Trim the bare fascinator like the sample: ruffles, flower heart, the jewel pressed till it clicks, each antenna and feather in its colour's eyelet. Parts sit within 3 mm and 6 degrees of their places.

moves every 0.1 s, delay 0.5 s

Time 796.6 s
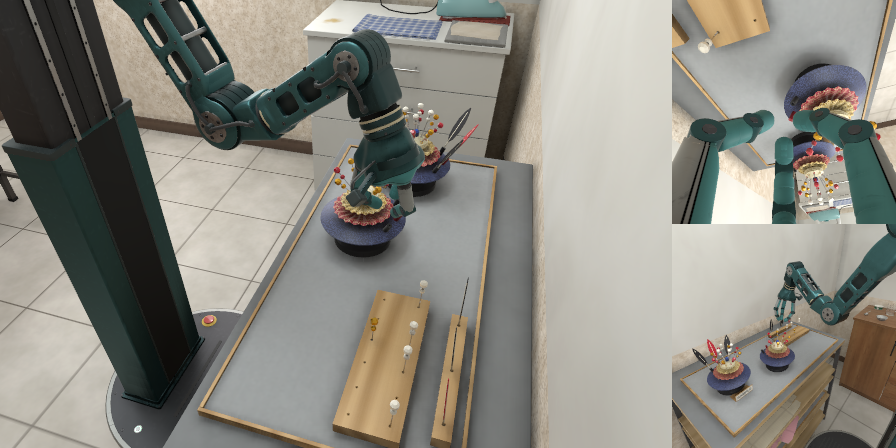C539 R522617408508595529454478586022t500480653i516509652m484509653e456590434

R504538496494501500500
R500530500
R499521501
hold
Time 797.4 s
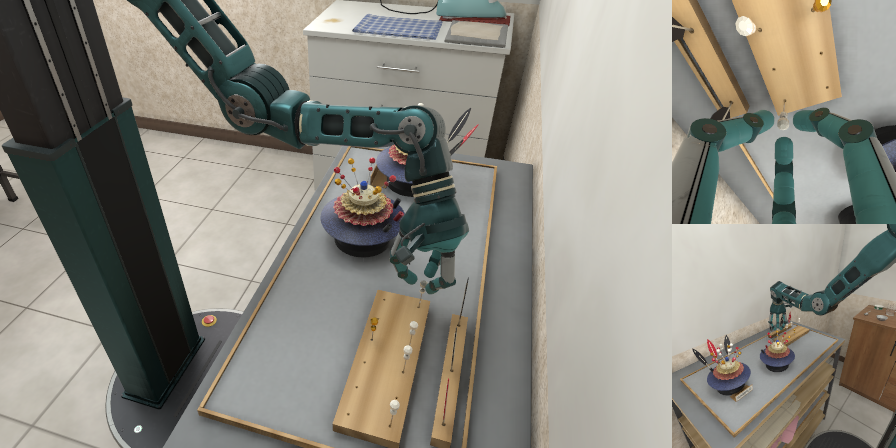C539 R534642391498600503459497591022t500480653i516509652m484509653e467583432

R501501500t500505500i496498500m505497500
Rt500505500i496498500
Rt500505500i496498500m505497500
Rt500505500i496498500m505497500
Rt500503500i496497500m503498500
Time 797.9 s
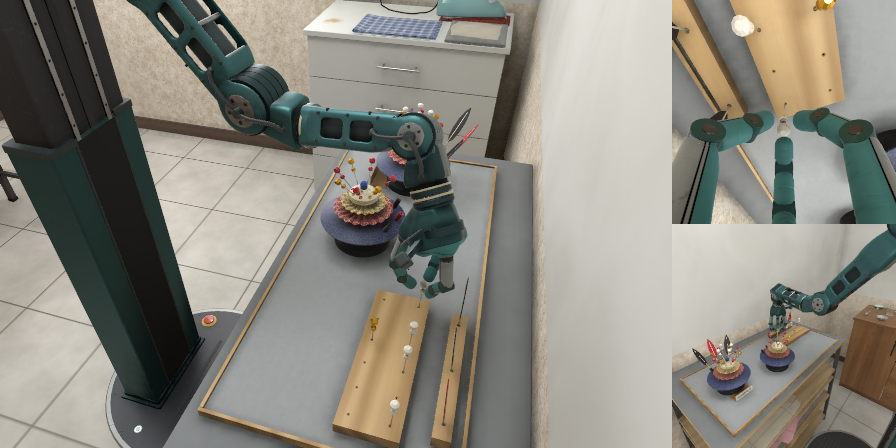C539 R534643391498600503459497591021t500481653i516509652m484509653e467583432

R500497500t500504498i495497497m505497497
R500489499t500508495i490494494m510494493
R500481500500499500500t500511493i486492491m515492490
R497477502499497501500
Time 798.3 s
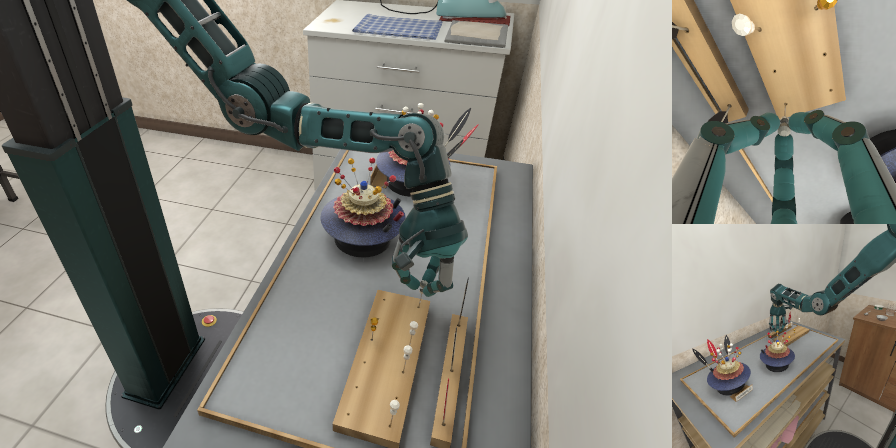C539 R534644391498600503459497591010t500487653i512507653m489506653e467583432

R491477508498495501500t500510495m513493492
R482476519497493501500
R474473530496491502500
R471471537495491502500
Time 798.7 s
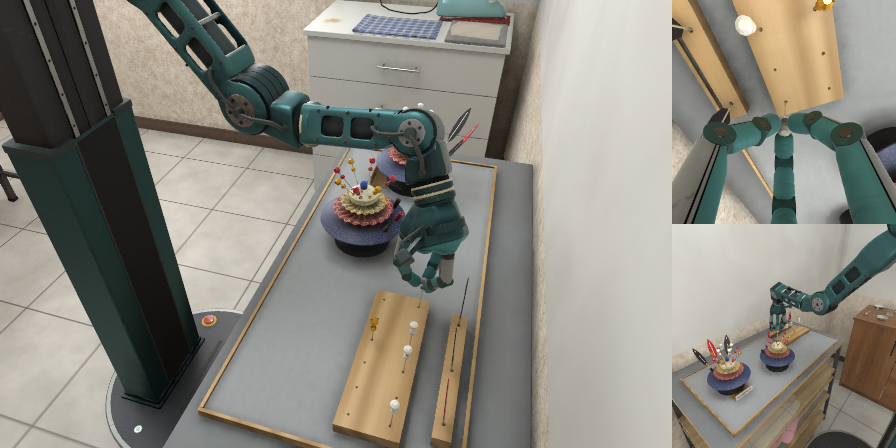C539 R534641391499600503458497591007t500488652i511506652m490506653e467583432

R473470542495490502500
R475471544495490503500
R479472546496490503500
R482473548496491503500
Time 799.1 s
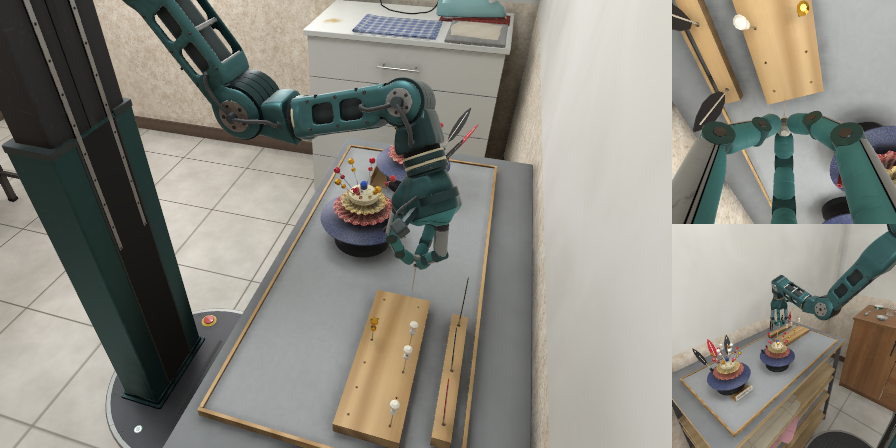C539 R530631396497600499451499587007t500488652i511506652m491505652e464586435

R486474550496491503500
R490475552495490503500
R494478554495489503500
R498484554495489503500
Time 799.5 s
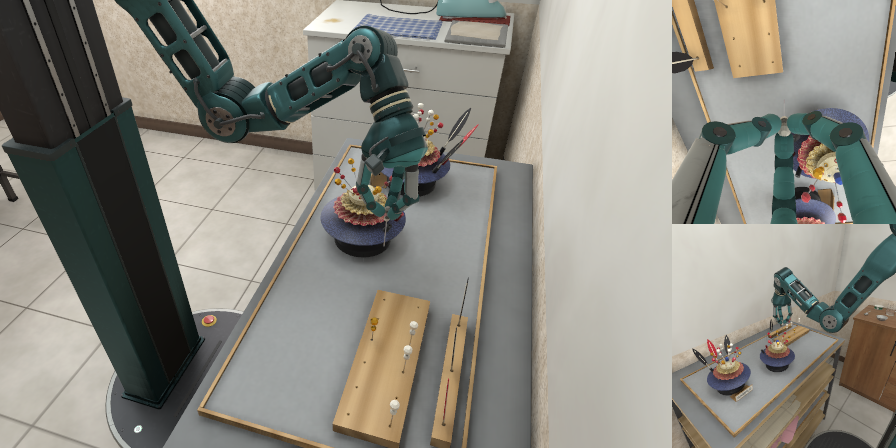C539 R519619413496599491440505580007t500488652i511506652m491505652e455593444

R502491551495489502500
R504503539495490502500
R505512525496492502500
R503518510498495501500
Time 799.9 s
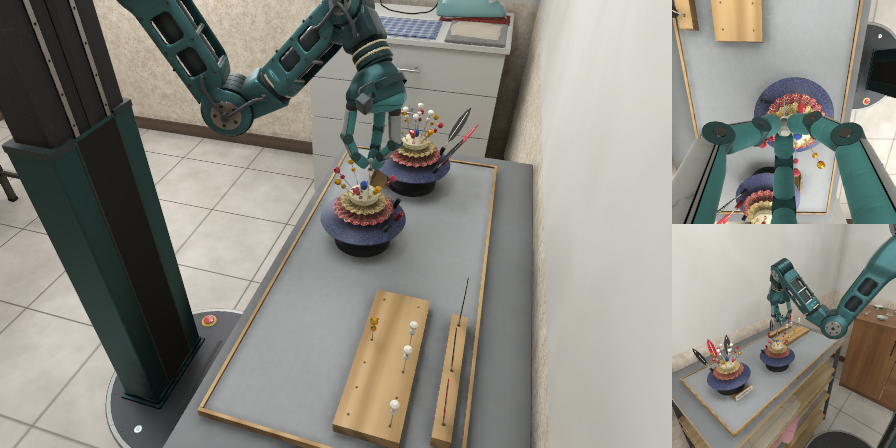C539 R513608433495598483429508570007t500488652i511506652m491505652e453594453

R501516501
R499509498500499500500
hold
hold
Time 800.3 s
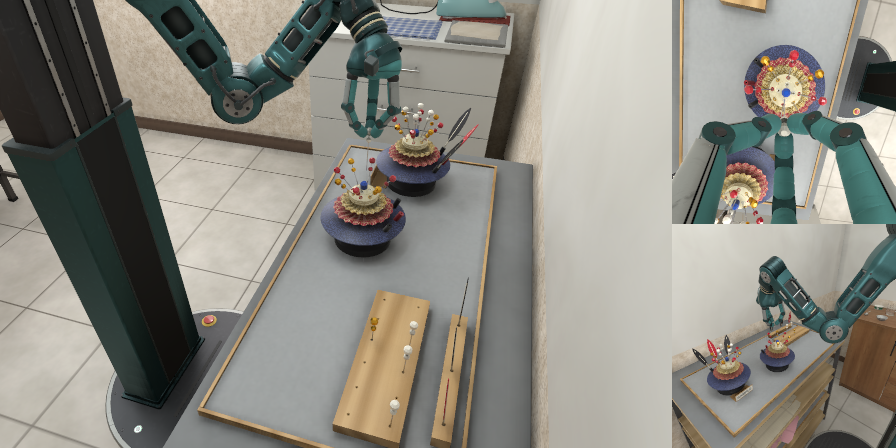C539 R514606451495597475419511558007t500488652i511506652m491505652e454594462

R500503501
R499506501499500501500
R499507500
R500505499
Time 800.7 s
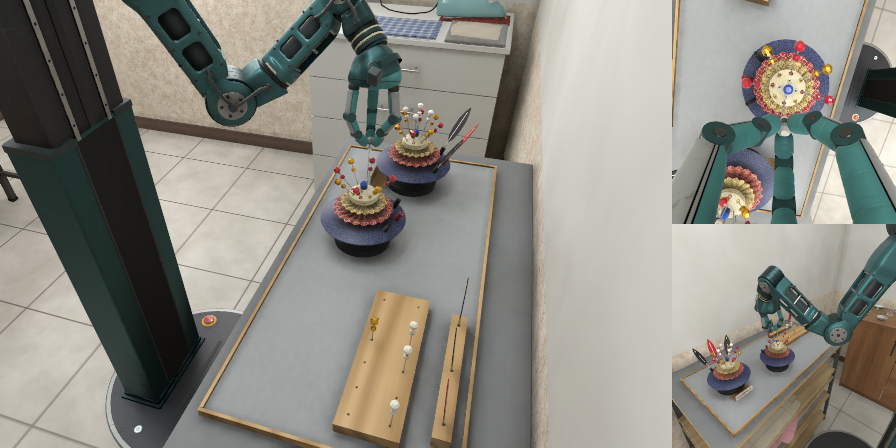C539 R515611452495596473417511555007t500488652i511506652m491505652e450595463

R500504499
R499505499i487491491
R499505499
R499505499
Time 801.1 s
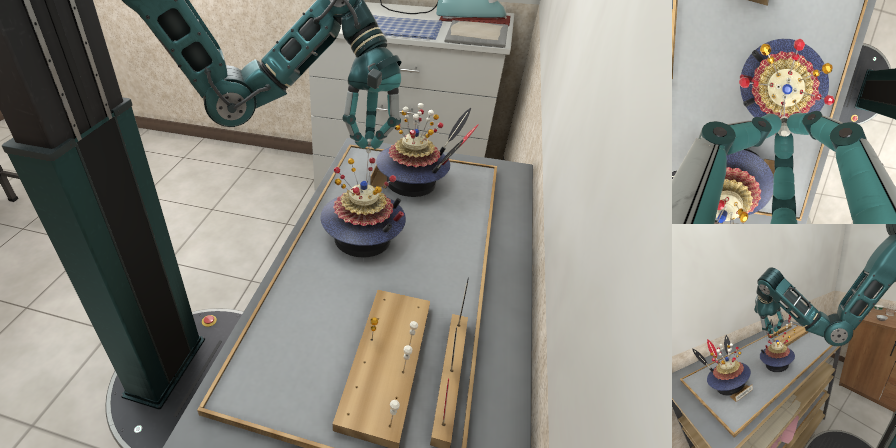C539 R514613452494596473417511555007t500488652i511506652m491505652e450595463

R500503499i487491492
Ri487491492
Ri488491492
Ri487491492
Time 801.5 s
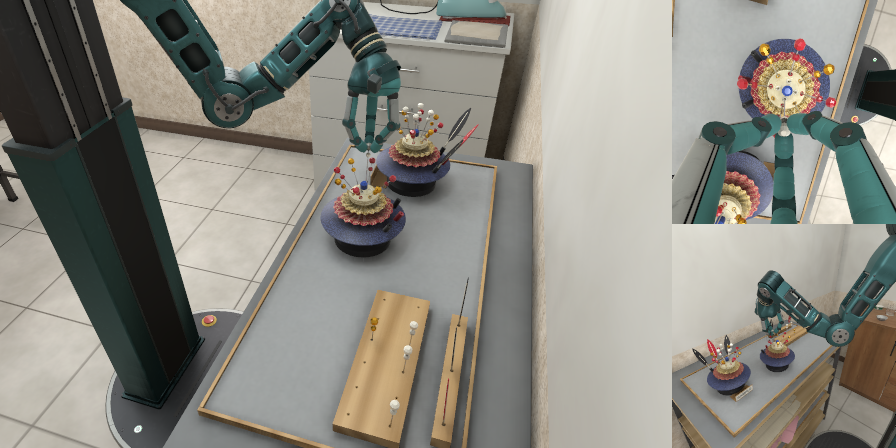C539 R514615452494596473417511555007t500488652i511506652m491505652e449596462

Ri487491492
R500502499i488491492
R499505498i488491492
R499507498i488491492
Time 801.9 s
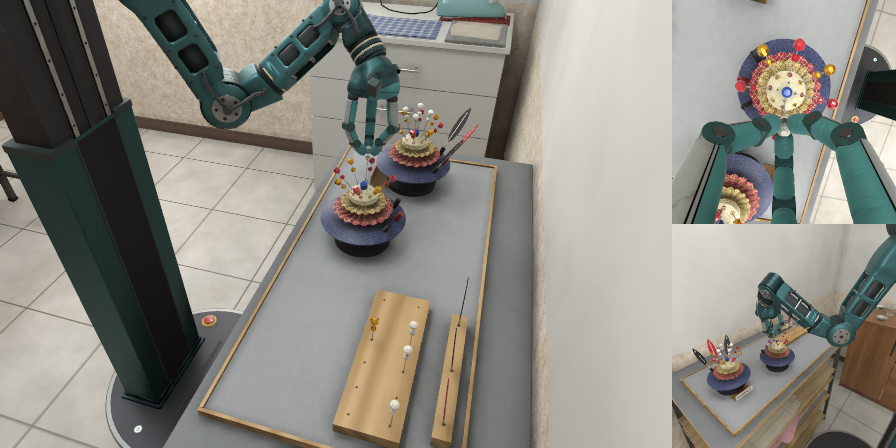C539 R514616452494596473417511555007t500488652i511506652m491505652e448596462

R499506498t500508496i490493494m509494494
R500504499t500503499i497498498m503498498
Rt500499500i501500500m499500500
Rt500498500
Rt500498500i501501500m499501500
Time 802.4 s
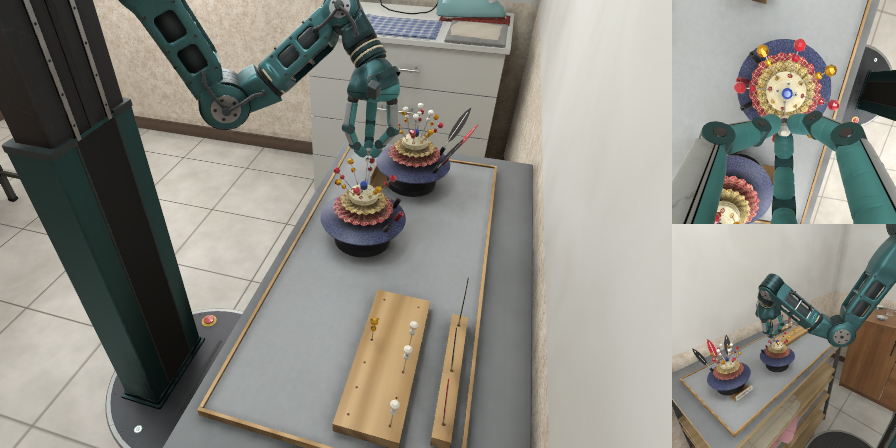C539 R514617451494596473417511555007t500488652i511506652m491505652e448596462

Rt500498500i502501500m498501500
hold
Rm498501500
R500498500t500498500i502501500m497502500
R500491502500501500500t500496500i503502500m496502500
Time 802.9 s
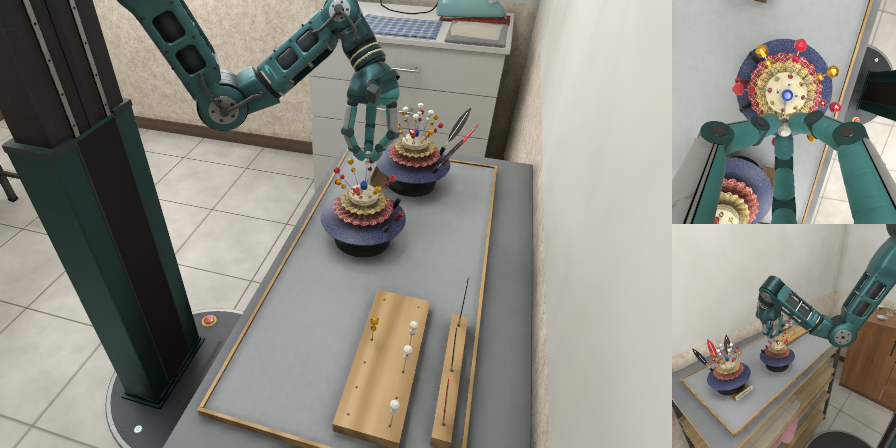C539 R514618451494596473417511555010t500486652i512507652m489506652e447596461

R503482503t500497500
R509476496502504499500
R516474485504506499500
R523476470504508499500
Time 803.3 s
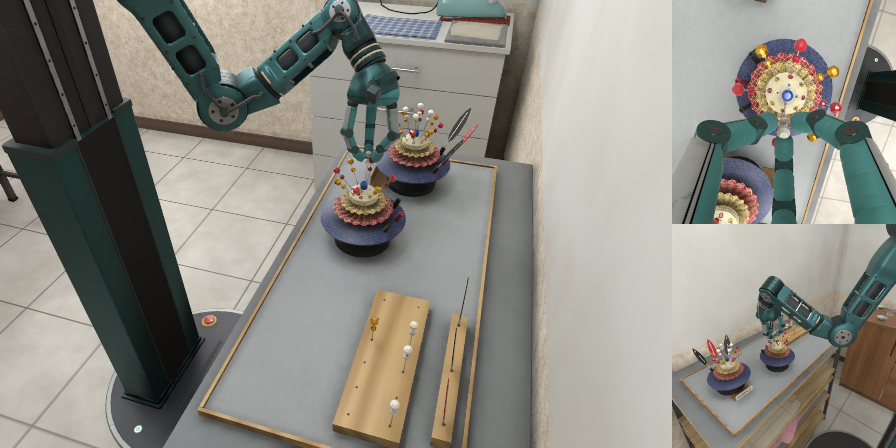C539 R514619451494596473417511555014t500484652i514508652m488507652e447596461

R526481458504509499500
R525487451504509498500
R521492449504509498500
R517497447504509498500
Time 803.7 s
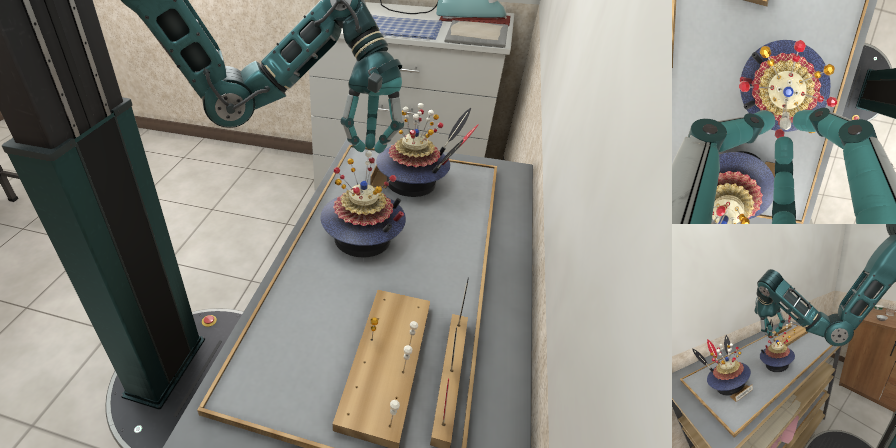C539 R515613451494596473419511557021t500481652i517510652m484509652e451595462

R515501446504509498500
R512505446504508497500
R509509446504508497500
R505514446503508498500
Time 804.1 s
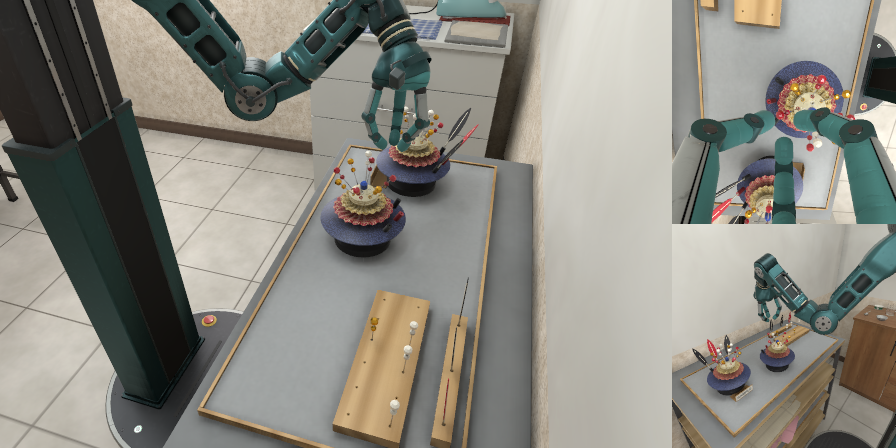C539 R525605436493598480426508567021t500481652i517510652m484509652e463589456

R502518447503508498500
R499522449503508498500
R496525451503508498500
R494530454503507498500
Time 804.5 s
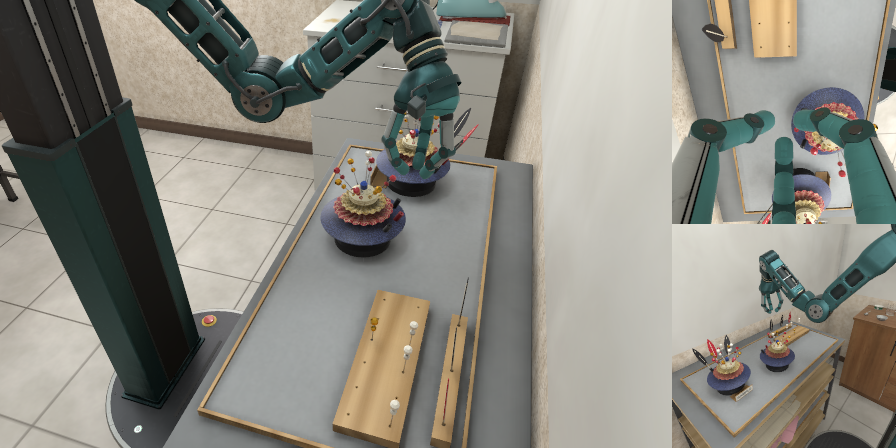C539 R531605415493599488435505576021t500481652i517510652m484509652e469584445

R493535458503507498500
R492541465503507498500
R492544471502506498500
R493542482502504499500
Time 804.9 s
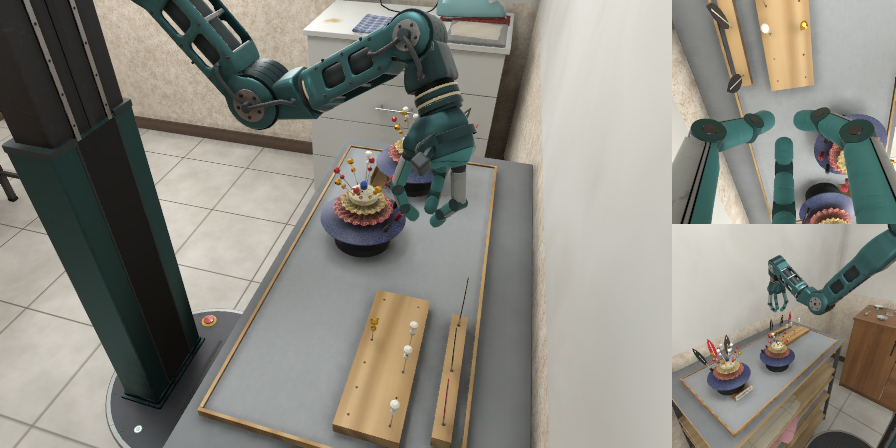C539 R532612393494600494445502583022t500481652i517510652m484509652e470581433

R496537491501503499500
R498528497500502499500
R499520499
R500510500
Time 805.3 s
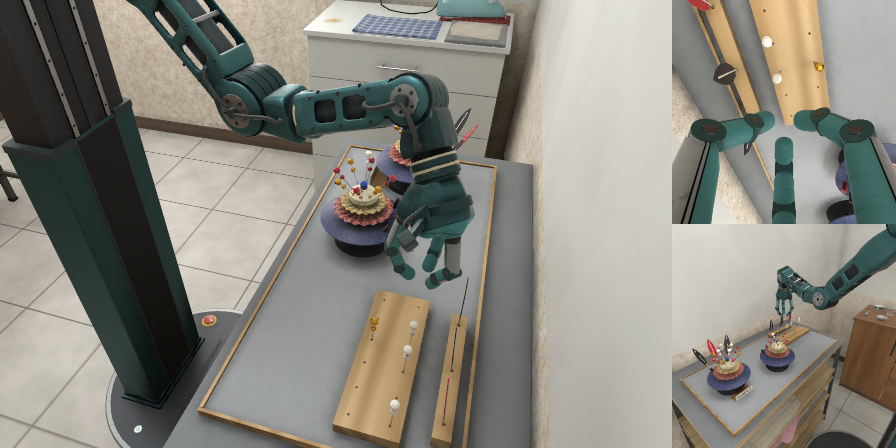C539 R530626376496600499454499589022t500481652i517510652m484509652e468579424

R500503501
hold
hold
R500500499t500503500i498499500m502499500
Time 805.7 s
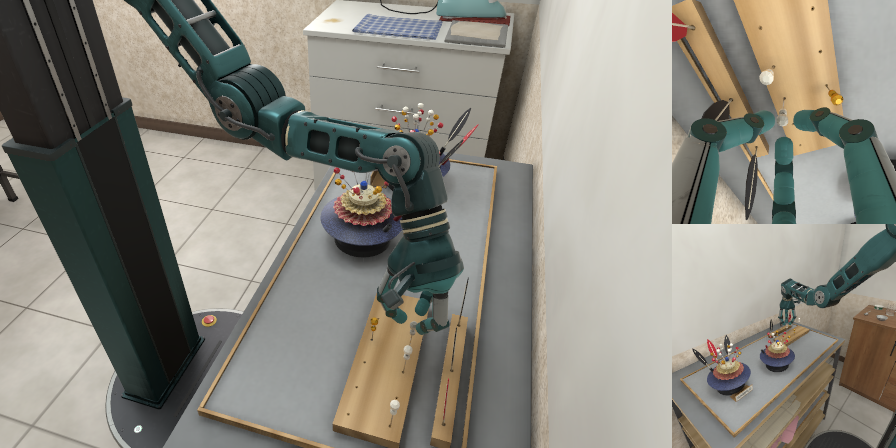C539 R528641370497600502458497591022t500481652i517510652m484509652e467579421

R500500498t500505500i496498500m504497500
Rt500505500
R501499499t500505500i496498500m505497500
Rt500505500i496498500m505497500
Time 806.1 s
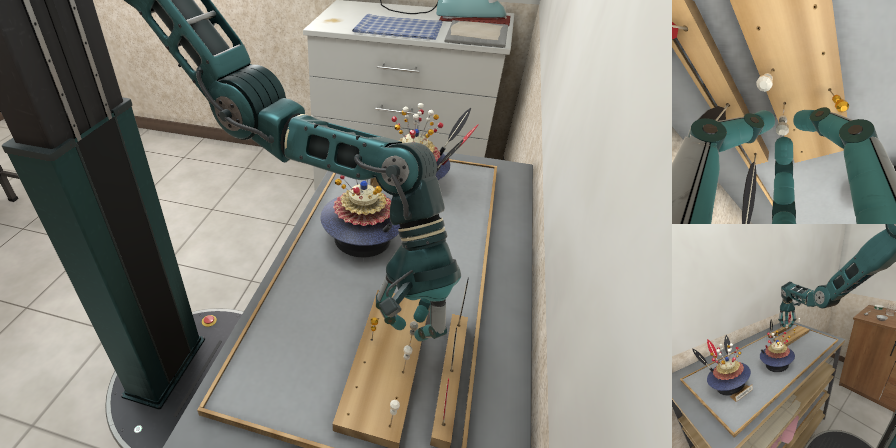C539 R527644370497600501458498591022t500481652i517510652m484509652e466579422

Rt500505500i496498500m505497500
Rt500502499i497498498m503498498
R499499500t500506496i492495495m508495494
R500491500t500510494i487492492m513492491
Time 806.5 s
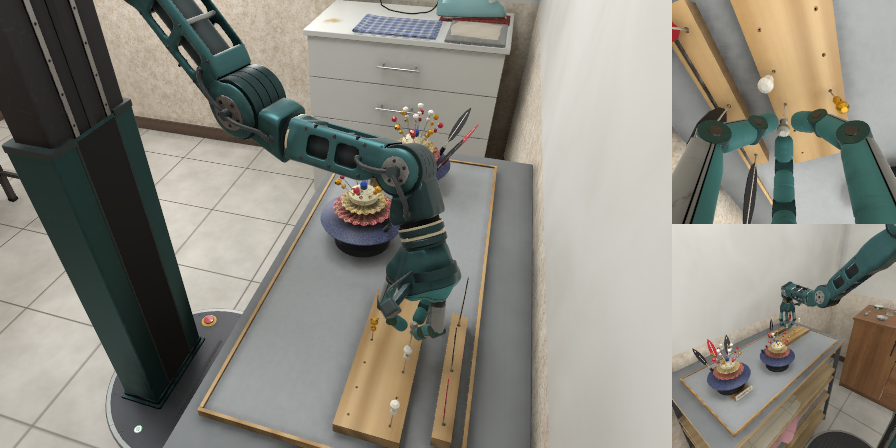C539 R527644370497600501458498591014t500485652i514508652m487508653e467579421

R500481500t500510494i487492492m514492491
R500470503499499500500
R498463510499498500500t500509495
R497460522497496499500m513493492
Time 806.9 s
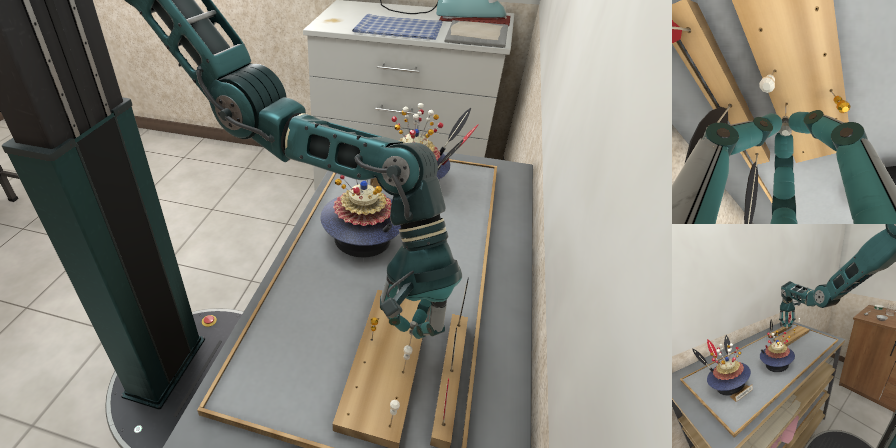C539 R528643370498600501458498591009t500488653i512507653m489506654e467578421

R494462534496495499500
R493466543495494499500
R492469546496493499500
R490474548496493498500
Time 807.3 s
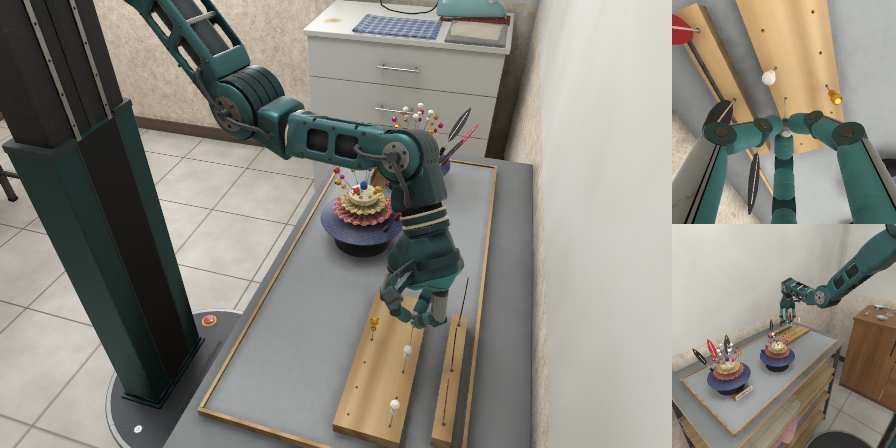C539 R528637370498600501458498591007t500489652i511507652m490506652e466579422

R488477550496494497500
R486480551496494497500
R485482551497494497500
R483485551497494496500
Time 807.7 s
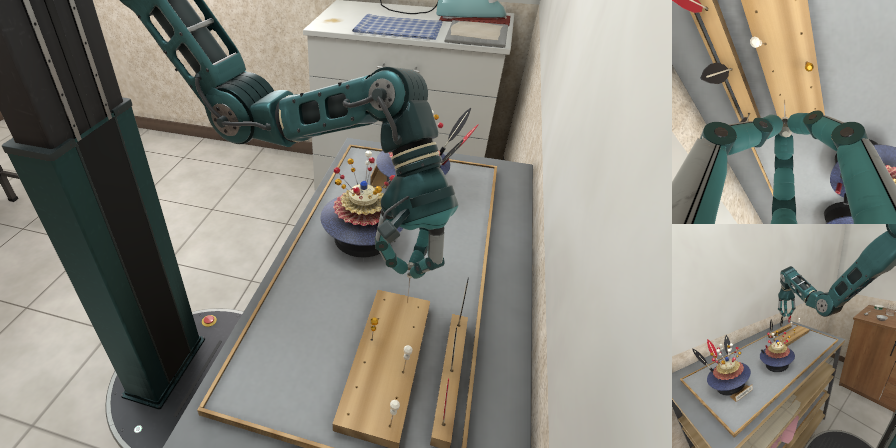C539 R526621382500600495452504588007t500489652i511507652m490506652e462585430

R481488550497495496500
R479491551498495495500
R478494551499495495500
R476498550500495494500
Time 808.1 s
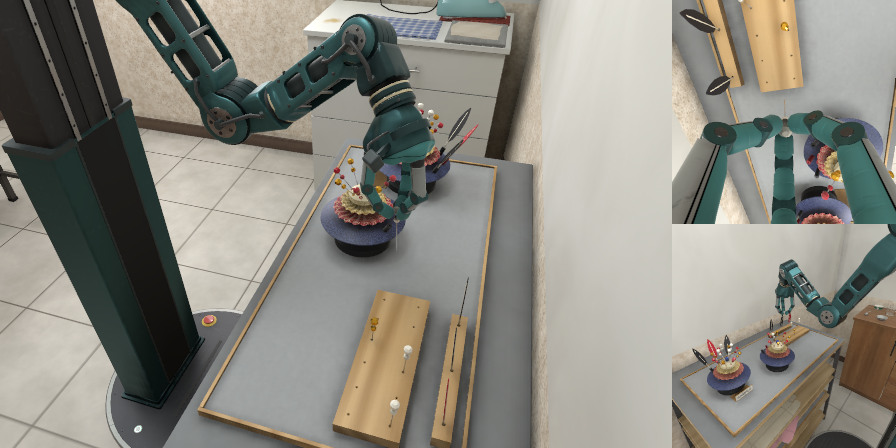C539 R521611402505599489445512582007t500489652i511507652m490506652e456592441

R476502547500495494500
R479508540501495494500
R485512532502496495500
R492515519502498497500
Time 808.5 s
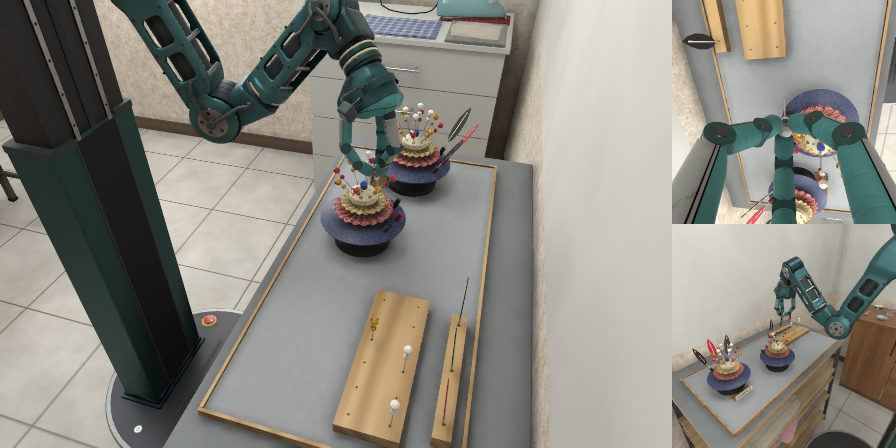C539 R514605422513598485440520577007t500489652i511507652m490506652e447596450

R498515509
R501510503
hold
R501500500500499500500
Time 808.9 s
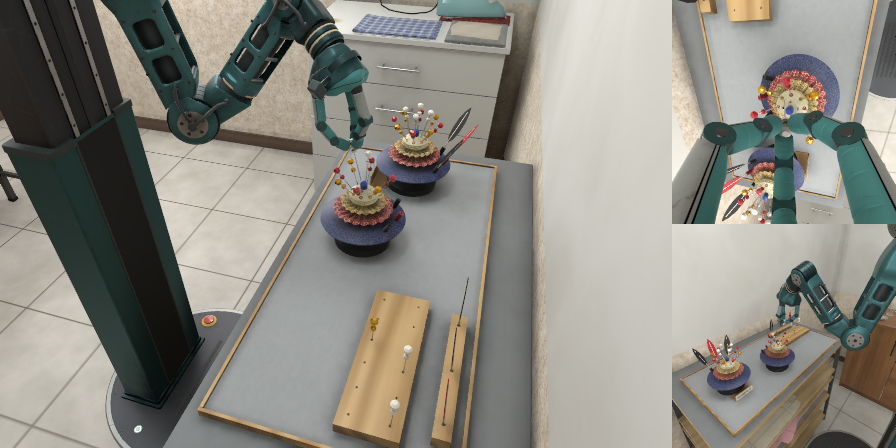C539 R505606441522596486436526573007t500489652i511507652m490506652e433600456

R500500500
hold
hold
R501502499501500502500
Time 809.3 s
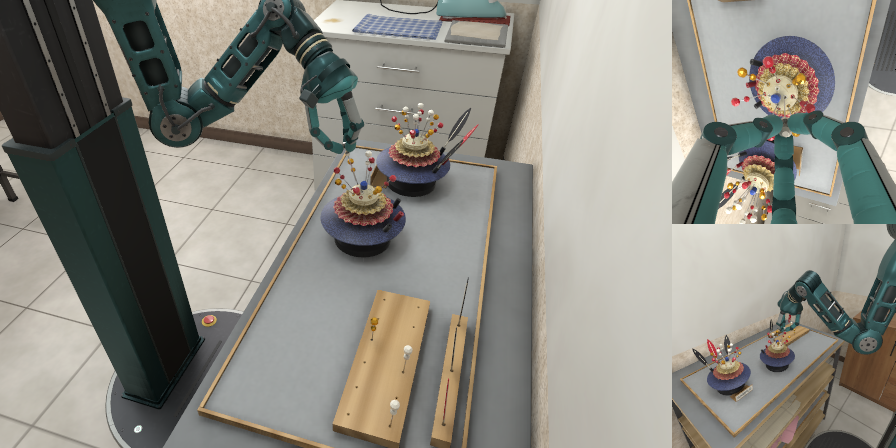C539 R503611447525596488436526572007t500489652i511507652m490506652e427601456

R503504498502500503500
R503505498502500502500
R502505499501500501500
R501505500
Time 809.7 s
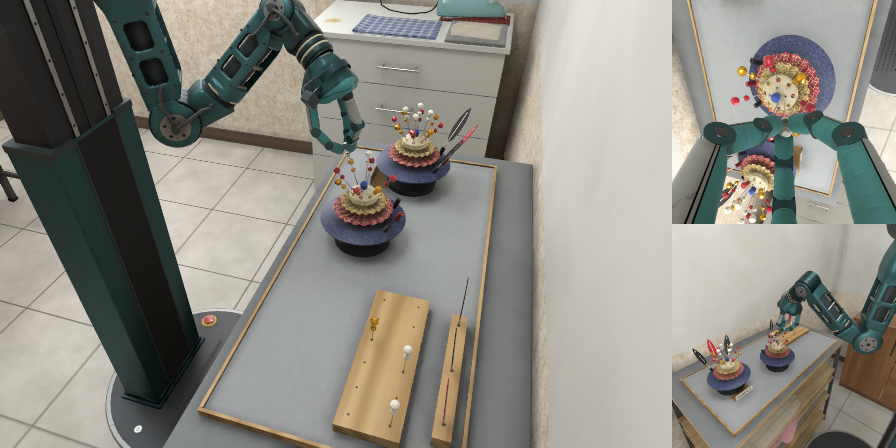C539 R503611447526596488435526571007t500489652i511507652m490506652e426601456

R501505500
R501505500
R501504500
hold
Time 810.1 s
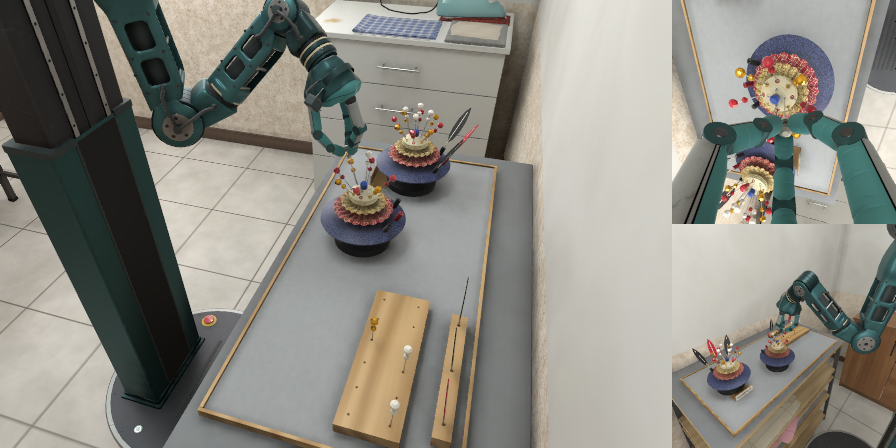C539 R504613446523597490435523572007t500489652i511507652m490506652e428601456

R500501500
hold
hold
R501503499i486492492m513494493
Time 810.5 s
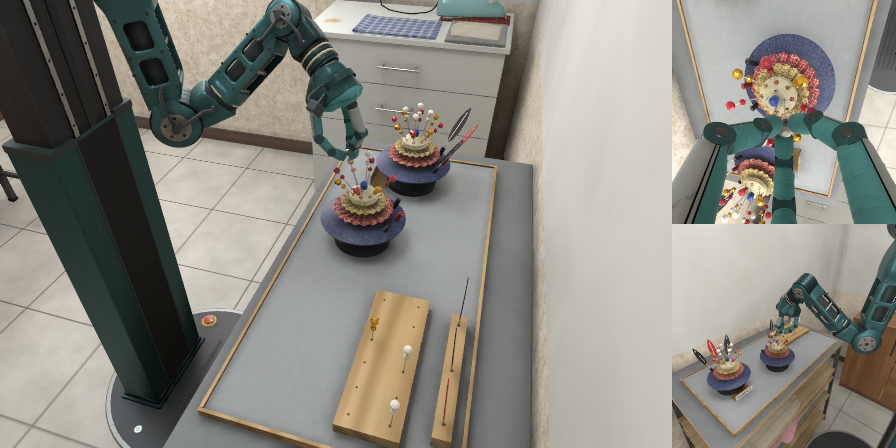C539 R504615446523597490434523572007t500489652i511507652m490506652e427601455

R501506499
R502507499
R501506499t500506497i490494494m510495494
Rt500502499i496498498m504498498
R500501500t500499500i501500500m499500500
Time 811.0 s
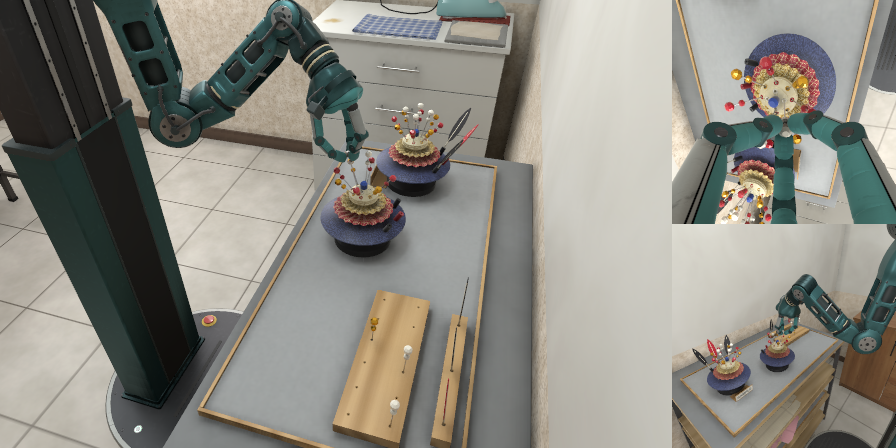C539 R505615446523597490434523572007t500489652i511507652m490506652e427601455

Rt500499500i501501500m499501500
Rt500498500i501501500m499501500
Ri501501500m499501500
hold
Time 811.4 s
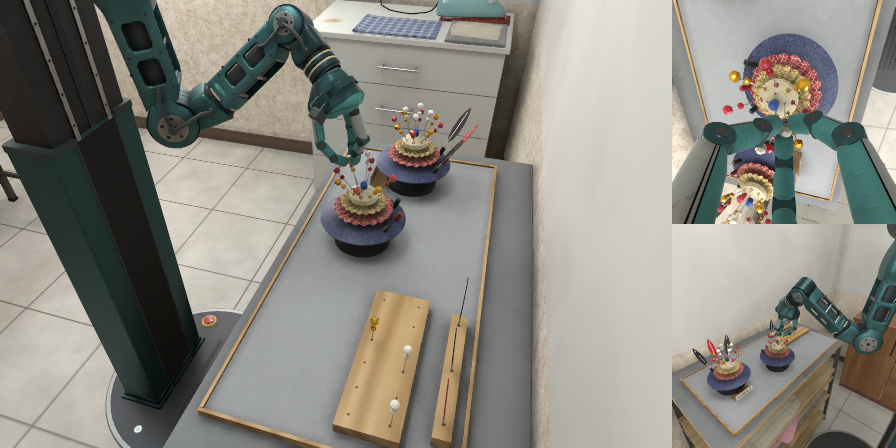C539 R505618446523597490434523572007t500489652i511507652m490506652e426601455

Rt500499500m499501500
R500499500t500497500i501501500m497502500
R498492501t500495500i503502500m496502500
R498485500
R504483492501502501500
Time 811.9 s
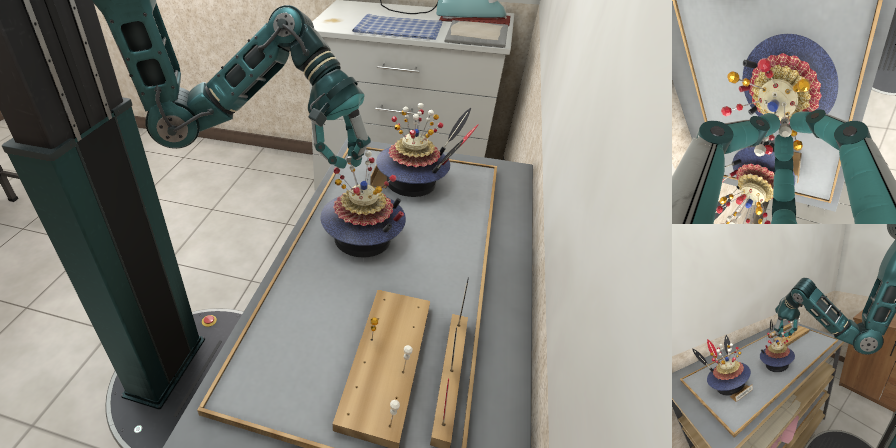C539 R505618446523597490434523572012t500486652i514508652m488507652e426602455

R512486481502505501500
R520490467502507502500
R524493457503509502500
R524495450503509502500
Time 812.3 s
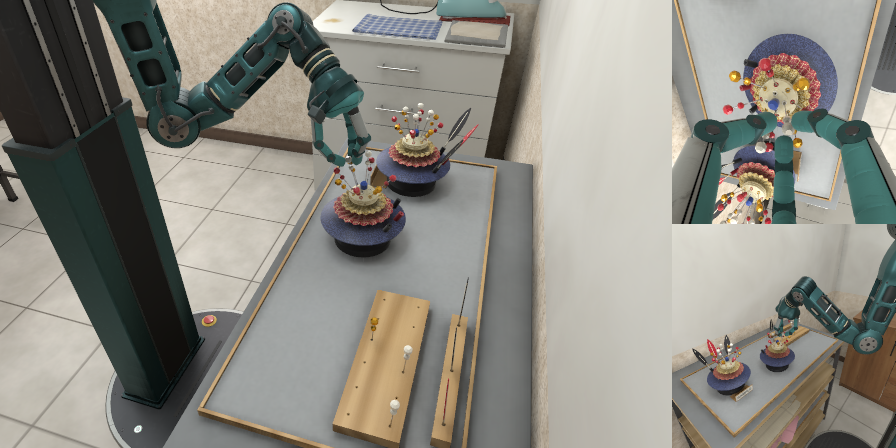C539 R505616446523597490434523572019t500483652i516509652m485509652e426601455

R522498448502509502500
R519501448502508501500
R516503448502508501500
R513505447502507501500
